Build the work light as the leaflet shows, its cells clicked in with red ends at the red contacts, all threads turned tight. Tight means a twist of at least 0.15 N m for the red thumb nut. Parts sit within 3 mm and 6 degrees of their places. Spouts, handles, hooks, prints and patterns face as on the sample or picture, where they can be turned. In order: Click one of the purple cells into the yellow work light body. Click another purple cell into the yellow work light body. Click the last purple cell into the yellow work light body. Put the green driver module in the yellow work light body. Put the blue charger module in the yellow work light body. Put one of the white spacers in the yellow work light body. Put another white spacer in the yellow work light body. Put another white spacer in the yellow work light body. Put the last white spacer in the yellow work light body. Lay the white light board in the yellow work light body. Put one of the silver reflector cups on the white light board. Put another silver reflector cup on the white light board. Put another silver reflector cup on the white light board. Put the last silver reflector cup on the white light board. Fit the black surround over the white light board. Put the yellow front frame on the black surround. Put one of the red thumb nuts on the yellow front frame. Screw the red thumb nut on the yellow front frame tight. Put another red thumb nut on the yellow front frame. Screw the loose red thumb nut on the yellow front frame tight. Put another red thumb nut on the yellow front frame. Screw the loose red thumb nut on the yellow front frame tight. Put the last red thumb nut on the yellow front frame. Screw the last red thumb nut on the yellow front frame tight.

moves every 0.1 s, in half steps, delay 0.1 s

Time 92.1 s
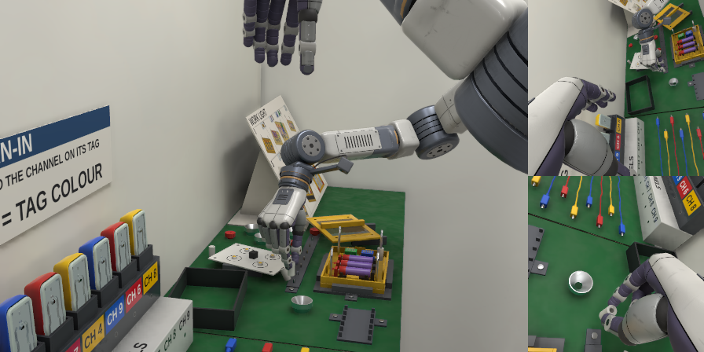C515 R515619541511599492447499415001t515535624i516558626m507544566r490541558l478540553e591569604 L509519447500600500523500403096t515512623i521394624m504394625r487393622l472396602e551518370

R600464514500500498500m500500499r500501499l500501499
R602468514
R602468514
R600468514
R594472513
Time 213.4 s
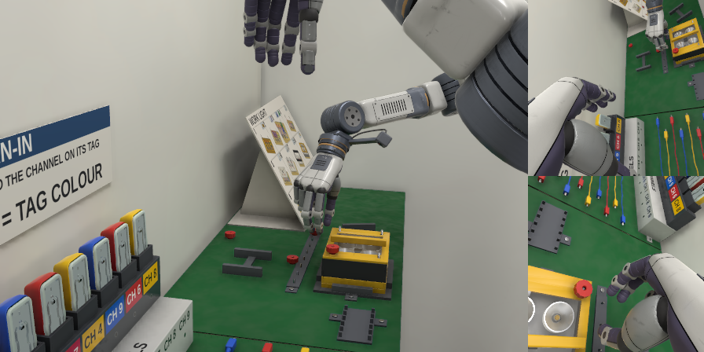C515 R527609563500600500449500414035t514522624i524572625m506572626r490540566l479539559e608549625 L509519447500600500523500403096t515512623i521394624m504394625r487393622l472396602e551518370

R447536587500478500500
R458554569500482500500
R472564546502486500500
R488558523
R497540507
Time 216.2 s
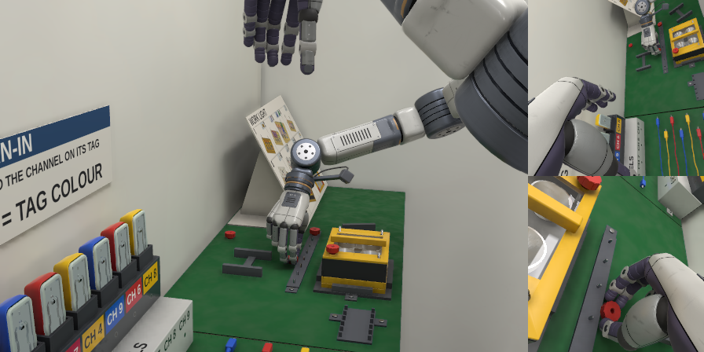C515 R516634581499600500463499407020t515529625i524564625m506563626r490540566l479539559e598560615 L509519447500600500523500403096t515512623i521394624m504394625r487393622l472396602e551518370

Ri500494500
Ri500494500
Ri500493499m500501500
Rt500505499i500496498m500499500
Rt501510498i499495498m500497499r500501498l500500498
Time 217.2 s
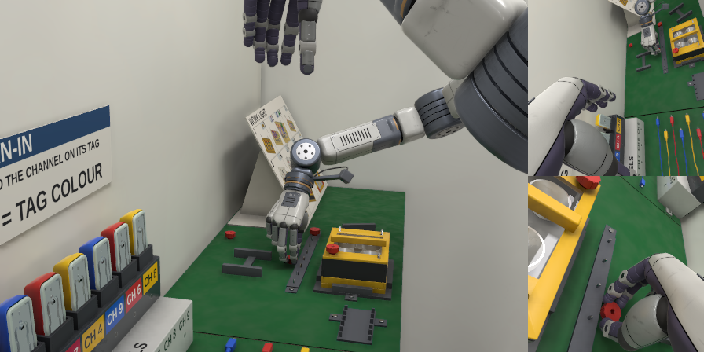C515 R516634581499600500463499407016t515530624i524559626m506562625r490540563l479540556e598560615 L509519447500600500523500403096t515512623i521394624m504394625r487393622l472396602e551518370

R504496499
R504478499r500500497l500500498
R504456499
R504428501500492500500t501507498m500497499r500501498l500501498
R506416501500480500500t501506498i499495498m500498499e496460523
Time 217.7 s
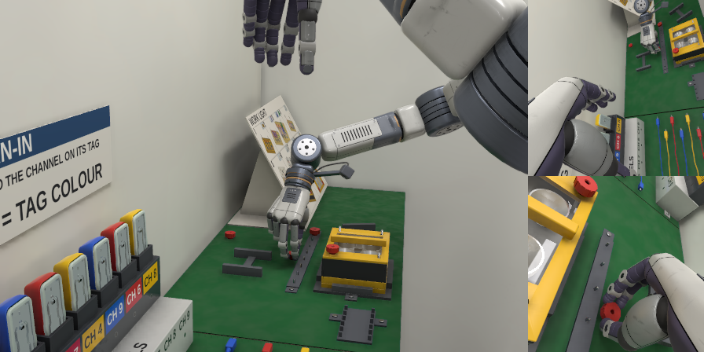C515 R516630581499600500463499407016t515529624i524559626m506562625r490540559l479540553e599558616 L509519447500600500523500403096t515512623i521394624m504394625r487393622l472396602e551518370

R511428502500458500500r499502500
R517450503500436498500t502507499r499502500
R523470502500426498500t502509498m500497499l500501500
R525476503500422498500t502510498i498495499r500501499
R531484504502422498500l500501499
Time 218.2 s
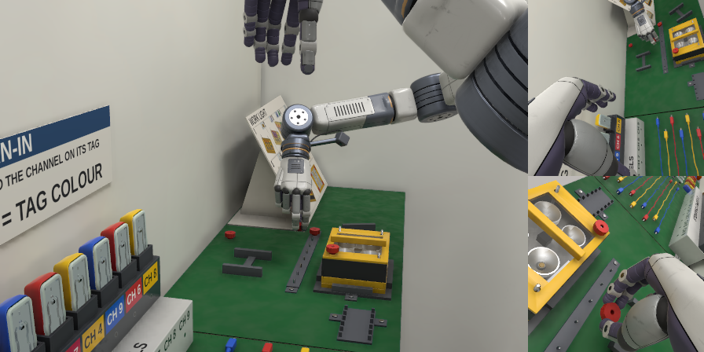C515 R520615582499600500502500400016t515529624i524558625m506562625r490542558l478541552e594552618 L509519447500600500523500403096t515512623i521394624m504394625r487393622l472396602e551518370

R535486504502422500500t501509498r500501498
R540488505502422500500i499493498
R539488503500424498500
R540488505500424498500e481486497
R540488505502424498500e486480503
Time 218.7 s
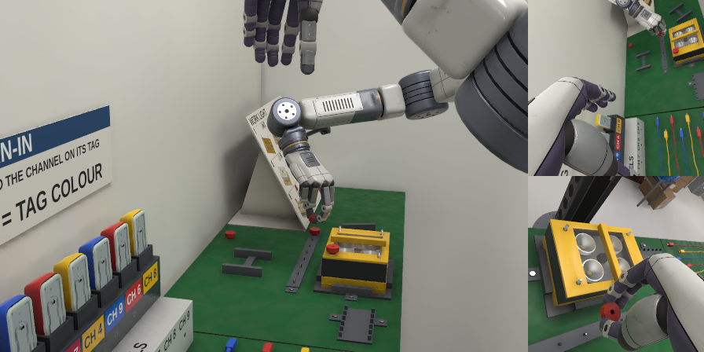C515 R529611583499600500564500423016t515529624i524559626m506562625r490543556l478542551e587550616 L509519447500600500523500403096t515512623i521394624m504394625r487393622l472396602e551518370

R542488505502424500500e488466510
R543488504500428500500e491456516
R542488506500448500500e501460518
R538488505500468498500e509472517
R525492503500486498500e508484511
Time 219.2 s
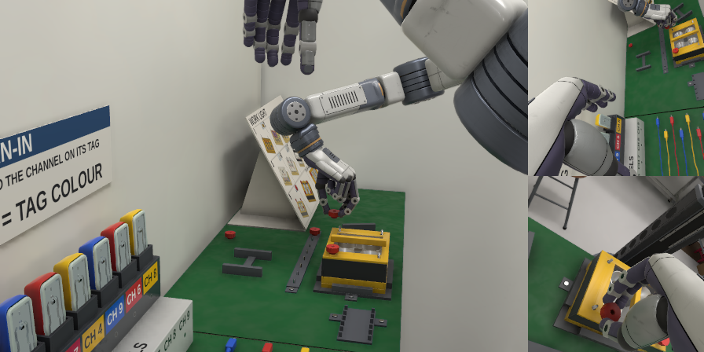C515 R539608584499600500596501473016t515529624i524558626m506562625r490543556l478542551e585542619 L509519447500600500523500403096t515512623i521394624m504394625r487393622l472396602e551518370

Rt501506498i499495498m500498499
Rr500499501l501499501
hold
Rt501507499i499496499r500499502l500499502
R500508500
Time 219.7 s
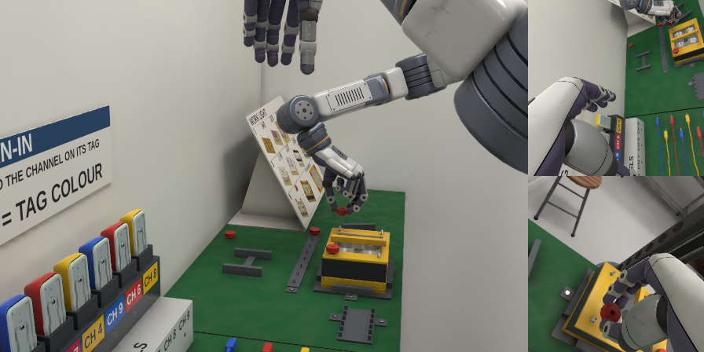C515 R542607585500600500598500480017t515528624i524558626m506562625r490542557l479541552e586540620 L509519447500600500523500403096t515512623i521394624m504394625r487393622l472396602e551518370

R498518500
R496526503
R496526503
R498524502
R500520500
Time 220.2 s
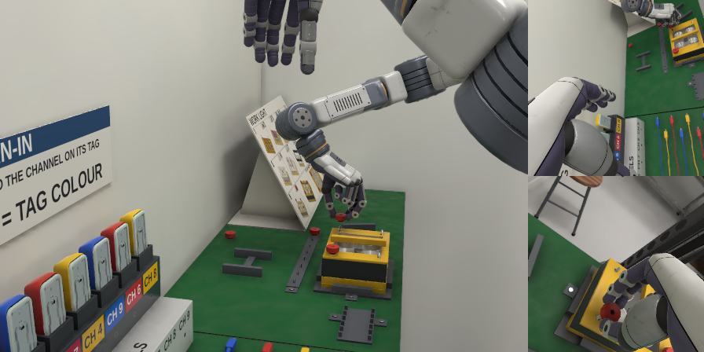C515 R542611585500600500598500479017t515529624i524559626m506562625r490542558l478541553e586542619 L509519447500600500523500403096t515512623i521394624m504394625r487393622l472396602e551518370

R500518500
R500518500
R500514500
hold
hold
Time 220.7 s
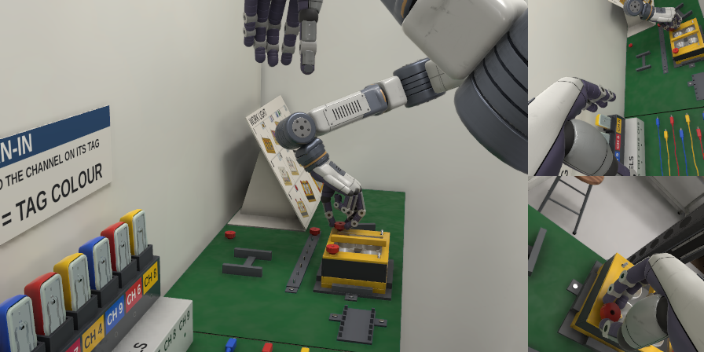C515 R541616585500600500598500479017t515529625i524559626m506562625r490542558l478541553e585543618 L509519447500600500523500403096t515512623i521394624m504394625r487393622l472396602e551518370

Rt501506499i499496499
Rt500502500i500499500m500499500
Rt500499500i500501500m500501500
Rt500497500i500503500m500504500
Rt500495500i500505500m500506500
Rt500491499i500515499m500509500r500500502l500500502
Rt500496499i500511499m500506500
Rt500499500m500503501l501498503
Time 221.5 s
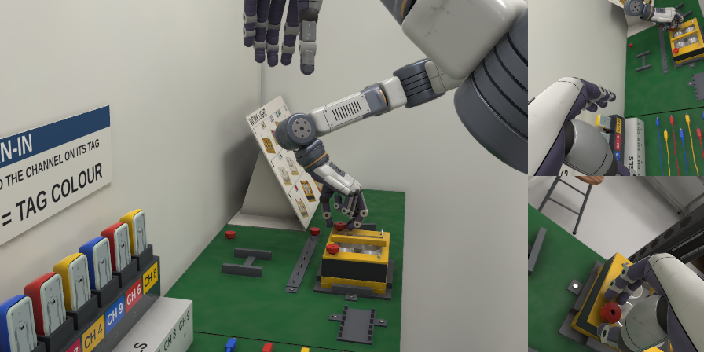C515 R542616585500600500598500479033t515521624i524569626m506570625r490542559l478541554e585544618 L509519447500600500523500403096t515512623i521394624m504394625r487393622l472396602e551518370

Rr500500502l501498503
Ri499500500l501499504
Rr500500502
Ri500499500r500500502
Rr500500502l500500501
Rr500500502
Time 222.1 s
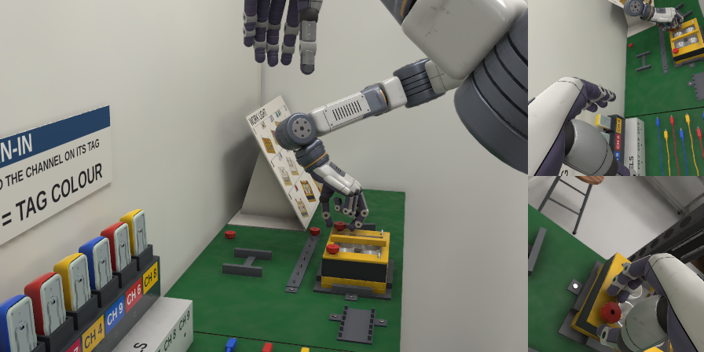C515 R542616585500600500598500479035t515522625i524572625m506571626r490542563l479539559e585544618 L509519447500600500523500403096t515512623i521394624m504394625r487393622l472396602e551518370

R502502500
R508502497r500499501
R511502496r500499501
R511500496
R512500500r500499501
R513502504
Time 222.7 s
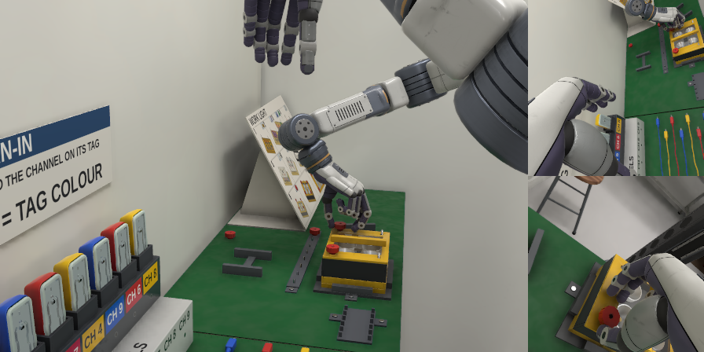C515 R543616585500600500598500479036t515520625i524572625m506571626r490541565l478539559e586544619 L509519447500600500523500403096t515512623i521394624m504394625r487393622l472396602e551518370

R513502506500500498500t500503499
R514502508t501506499
R516502507t502508499
R515502505t502510499
R517502503t502512499
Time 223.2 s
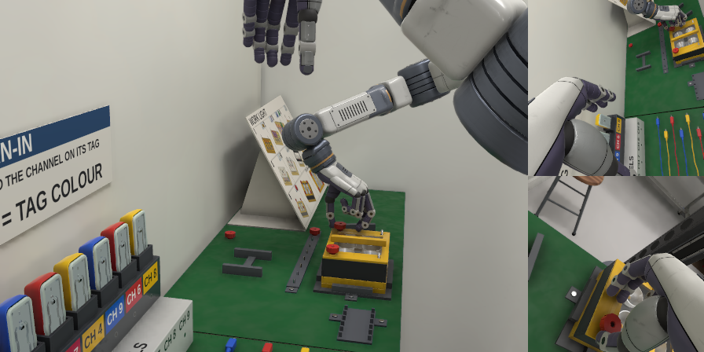C515 R545616586500600500598500479042t514515625i524572625m506571626r490540566l478539559e589543620 L508519447500600500523500403096t515512623i521394624m504394625r487393622l472396602e551518370

R519500503t501514499
R518500499t500515498
R517502493t498515498
R515500491t497510498
R513500492t496505499
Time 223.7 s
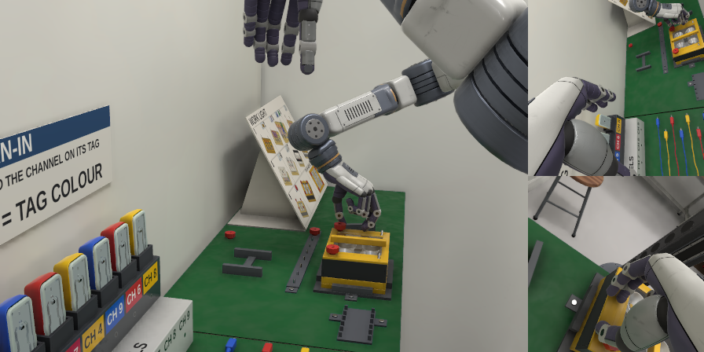C515 R549616586500600500598500479031t519526624i524572625m506571626r490540566l478539559e591543621 L509519447500600500523500403096t515512623i521394624m504394625r487393622l472396602e551518370

R508500490t495501500
R504500489t498494501
R502500487t500492501
R502500487t501492501
R496502489t499492501
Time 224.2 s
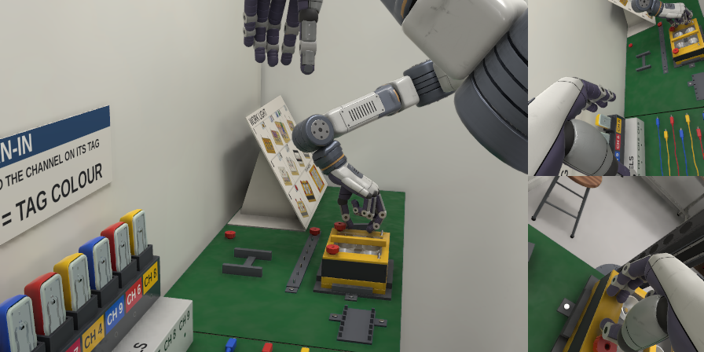C515 R551616584501600500598500479029t516528623i524572625m506571626r490540566l478539559e592543622 L509519447500600500523500403096t515512623i521394624m504394625r487393622l472396602e551518370

R492502487t498493501
R490502488t497494501
R488502490t497492501
R485502495t496491501
R481502497t496490501
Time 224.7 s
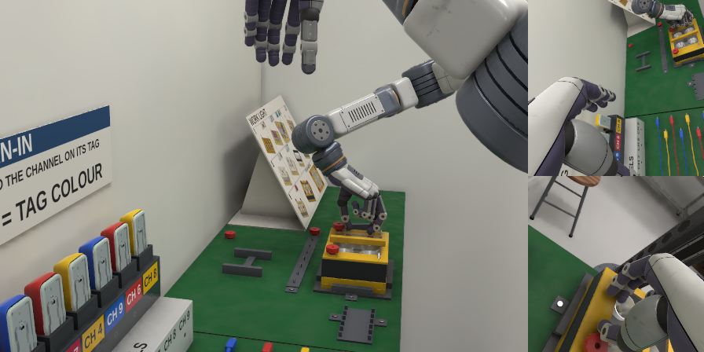C515 R551616581501600500598500479030t516527624i524572625m506571626r490540566l478539559e590544621 L509519447500600500523500403096t515512623i521394624m504394625r487393622l472396602e551518370

R480502500t497488501
R480502504t500487501
R483502509t502486501
R486500513t504489501
R488500514t506492501
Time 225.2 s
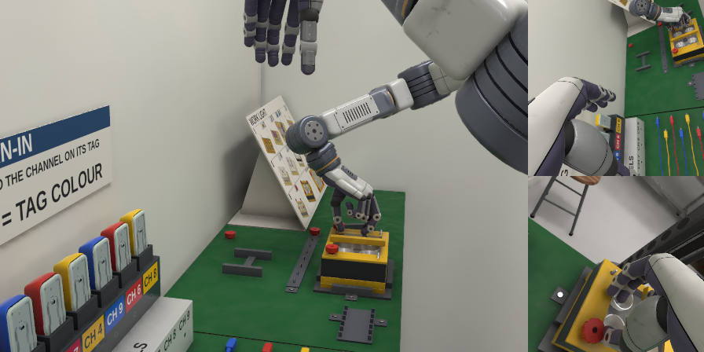C515 R547616580500600500598500480037t510520624i524572625m506571626r490540566l478539559e588545619 L509519446500600500523500403096t515512623i521394624m504394625r487393622l472396602e551518370

R490500514t507497501
R497500515t507501501
R501502514t506504500
R503502516t506507500
R505502515t505509500
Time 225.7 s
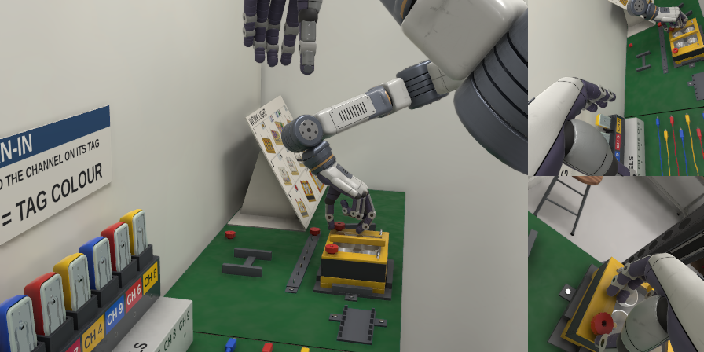C515 R545616583500600500598500480045t514512625i524572625m506571626r490540566l478539559e587544619 L509519447500600500523500403096t515512623i521394624m504394625r487393622l472396602e551518370

R509500515t505510500
R512500512t504511499
R514502510t503512499
R515502505t501513498
R516500499t498513498
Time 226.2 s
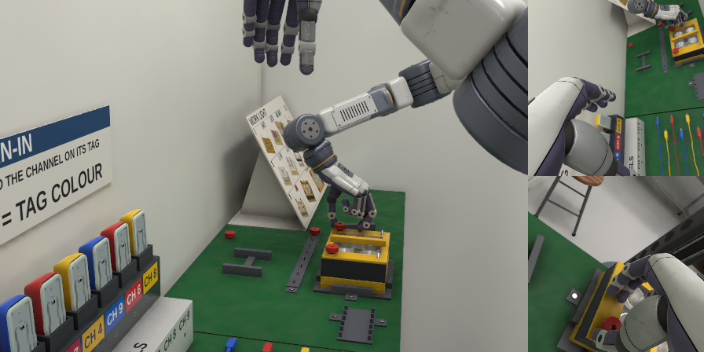C515 R546616586500600500598500479040t520516625i524572625m506571626r490540566l478539559e589544620 L508519447500600500523500403096t515512623i521394624m504394625r487393622l472396602e551518370

R515500495t496510498
R515500495t495507499e505492505
R513500494t495504499
R508500490t495501500
R506500489t495498500
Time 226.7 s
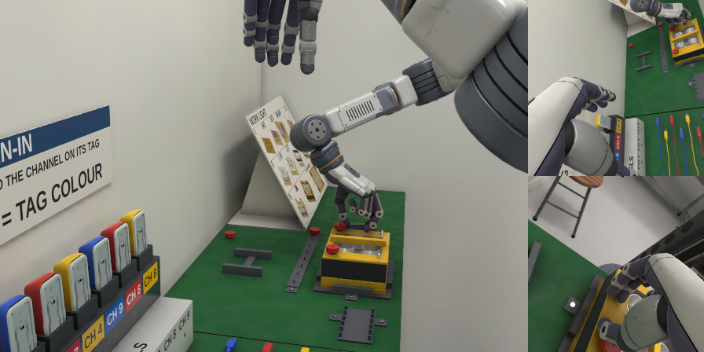C515 R550617586500600500598500479028t518529623i524572625m506571626r490540566l478539559e591542622 L509519447500600500523500403096t515512623i521394624m504394625r487393622l472396602e551518370

R506500489t496496501
R502500489t496494501
R498500488t497494501
R495502487t497494501
R494502487t498493501
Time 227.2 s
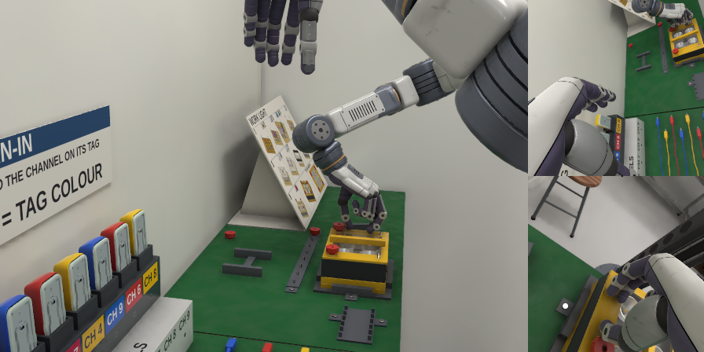C515 R551616583500600500598500479030t514527624i524572625m506571626r490540566l478539559e591543621 L509519447500600500523500403096t515512623i521394624m504394625r487393622l472396602e551518370

R492502489t498492501
R489500494
R485500497t499491501
R484500499
R482502501t501489501
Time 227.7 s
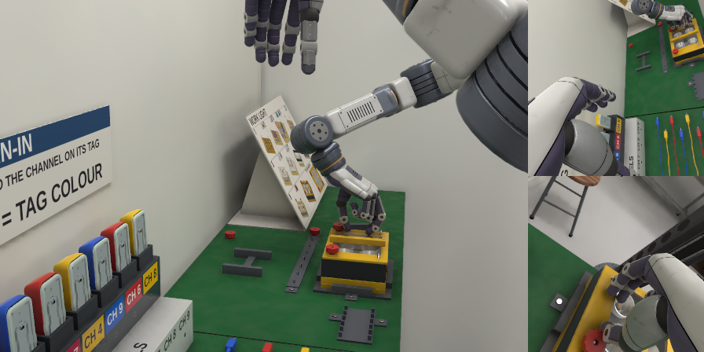C515 R550616581501600500598499479030t512526624i524572625m506571626r490540566l478539559e589544620 L509519447500600500523500403096t515512623i521394624m504394625r487393622l472396602e551518370

R483502505t502489501
R483502509t504488501
R484502513
R488502514t506493500
R493500518t507497500
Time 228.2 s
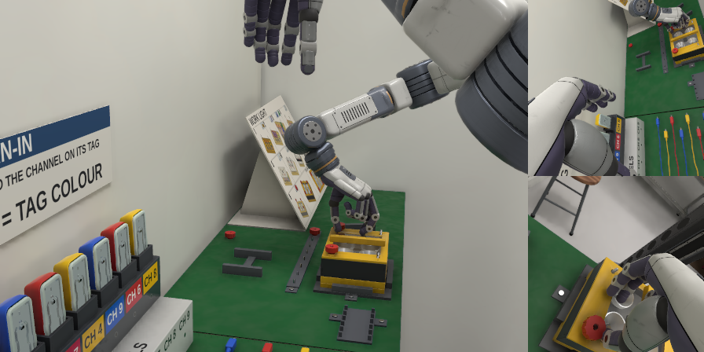C515 R546617581500600500598500480039t510517624i524572625m506571626r490540566l478539559e587544619 L509519446500600500523500403096t515512623i521394624m504394625r487393622l472396602e551518370

R497500517t507500500
R499500516t507503500
R503500516t507506500
R507500515t506509500
R511500514t505510500
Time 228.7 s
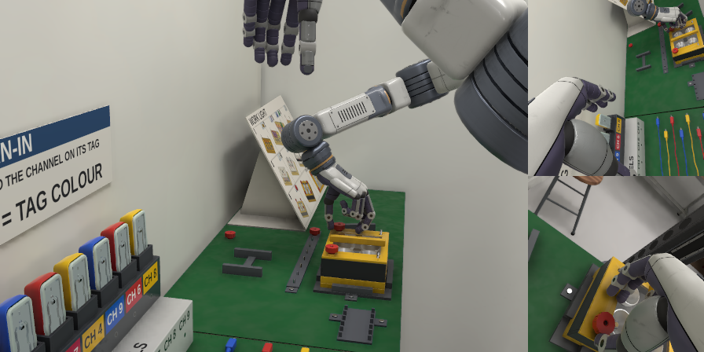C515 R545617584500600500598500480044t515512624i524572625m506571626r490540566l478539559e587544619 L508519447500600500523500403096t515512623i521394624m504394625r487393622l472396602e551518370

R510500512t503511500
R514500510t502513499
R515502505t500513499
R516502501t498513499
R516500497t496510499
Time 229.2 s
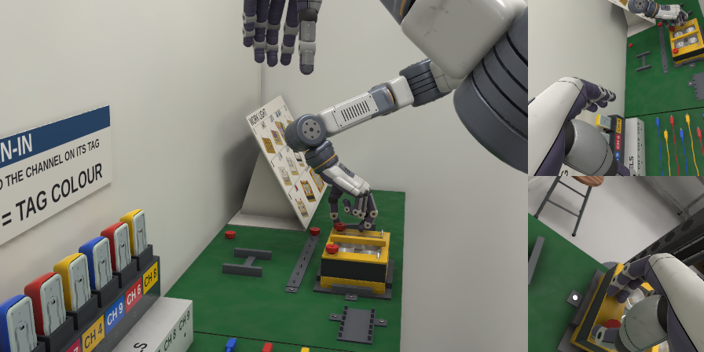C515 R547617586500600500598500479037t521520625i524572625m506571626r490540566l478539559e590543621 L508519447500600500523500403096t515512623i521394624m504394625r487393622l472396602e551518370

R513500494t494507499
R513500492t494504499
R510500490t494500499
R508500490t494498500
R504500489t495496500
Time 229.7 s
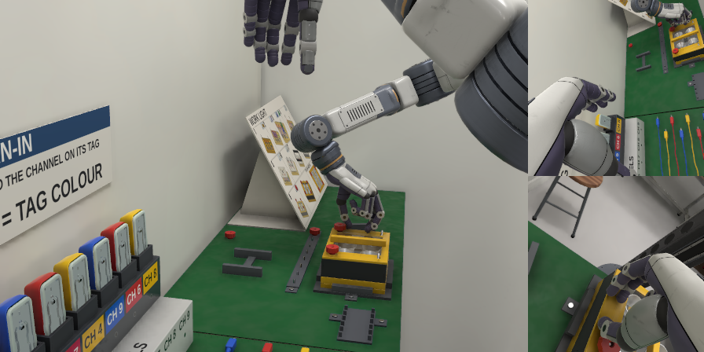C515 R550617585500600500598500479027t517530624i524572625m506571626r490540566l478539559e592543622 L509519447500600500523500403096t515512623i521394624m504394625r487393622l472396602e551518370

R500500488t497494500
R498500488t498494500
R496500489t498493501
R494500489t499493501
R490502490t499493501
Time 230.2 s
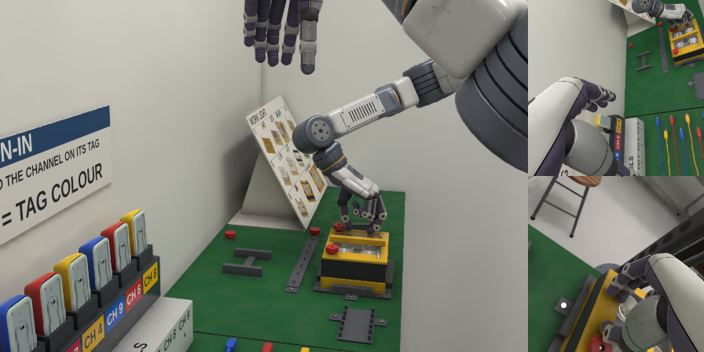C515 R551617583500600500598500479030t514526623i524572625m506571626r490540566l478539559e591544621 L509519447500600500523500403096t515512623i521394624m504394625r487393622l472396602e551518370

R486502492t500492501
R485502495
R484502501t501491501
R483502505t501490502
R481502508t502489502
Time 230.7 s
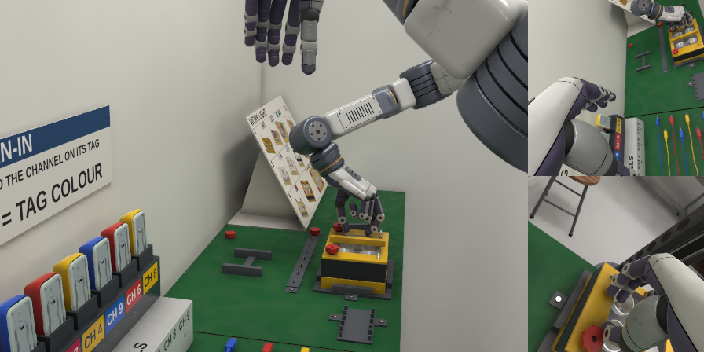C515 R549617580501600500598499479030t512526623i524572625m506571626r490540566l478539559e589545620 L509519446500600500523500403096t515512623i521394624m504394625r487393622l472396602e551518370

R483500509t504488502
R486500513t505490501
R491502516t507493501
R493502518t507498500
Rt507501500
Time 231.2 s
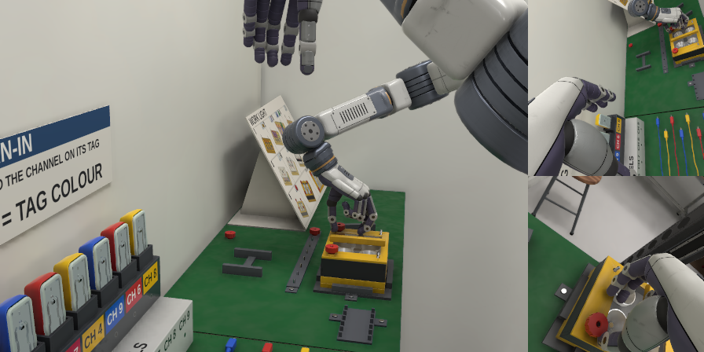C515 R545617581500600500598500480042t512514625i524572625m506571626r490540566l478539559e587545619 L509519447500600500523500403096t515512623i521394624m504394625r487393622l472396602e551518370

R500500510t507504500
Rt506507500
Rt505509499
Rt504510499
Rt504510499
